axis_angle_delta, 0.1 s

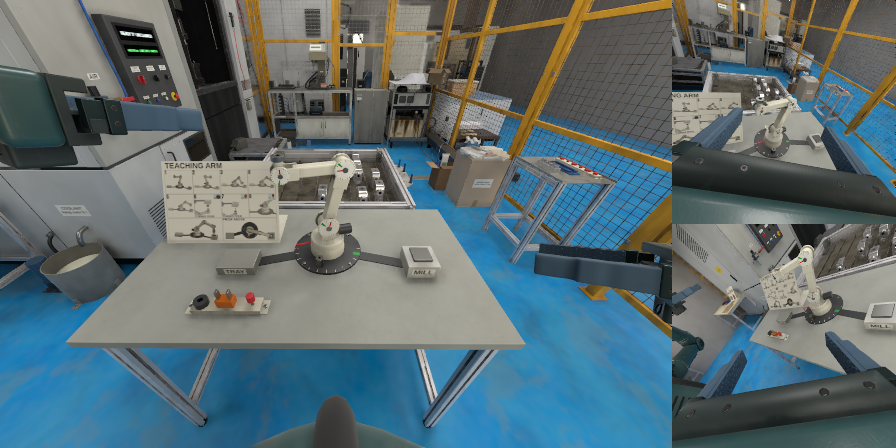R 311 -251 382, 59 73 -35, 60 -68 -41, 110. L 399 207 519, 88 -41 -23, -42 -91 0, 110. Base. Head 0 36. Camera 117 0 571, 81 0 -59, 0 -100 0

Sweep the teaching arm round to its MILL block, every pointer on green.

left position: 1.9 0.0 0.0; rotation: -0.67 -0.33 0.67 1.5; gripper: 7.0
